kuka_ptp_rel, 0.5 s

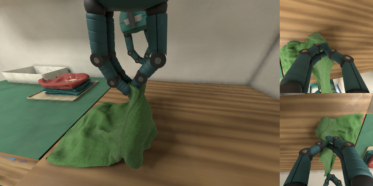R joints 106 31 -76 112 94 -85 12, 333 48 212, 11 2 -99, -1 100 2, 0, tips 0 -6 146, 12 6 147, -12 7 148. L joints 92 45 -69 88 -92 76 -27, 544 52 214, 21 -23 -95, -2 -97 23, 0, tips 0 3 144, 12 -5 146, -12 -3 146. Torso joints 485. Base. Head 9 29. Camera 198 14 268, 87 13 -48, 15 -99 0

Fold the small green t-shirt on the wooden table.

R: PTP_REL {A1 -5.62, A2 4.53, A3 -5.08, A4 5.38, A5 -4.67, A6 0.77, A7 -0.50}
L: PTP_REL {A1 -1.72, A2 -9.68, A3 -2.81, A4 -7.03, A5 -3.04, A6 -3.05, A7 1.94}
